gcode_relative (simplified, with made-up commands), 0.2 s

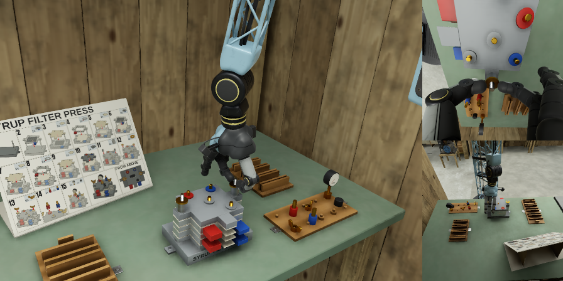R 593 321 993, 7 -12 -99, 91 41 2, 20, tips 0 -24 158, 30 100 174, 0 20 160, -30 100 174. Base. Camera -208 553 1481, 90 -18 -40, -17 -98 6

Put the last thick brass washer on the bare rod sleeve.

G91 G1 X0.0 Y0.0 Z0.0 A0.0 B0.0 C0.0 S22.4
M100 (thumb) 0.0 -3.4 1.5
M100 (middle) 0.0 5.5 1.8
